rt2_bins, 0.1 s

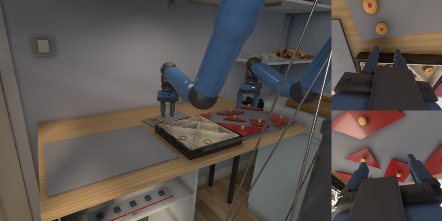R 540 -199 87, 0 0 -100, 0 -100 0, 94. L 550 256 63, 0 0 -100, 9 -100 0, 37. Base. Camera -404 554 438, 90 -27 -33, -28 -96 3

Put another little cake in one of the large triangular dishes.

0 128 128 128 128 128 128 0 136 132 126 128 129 135 155 128 128 128
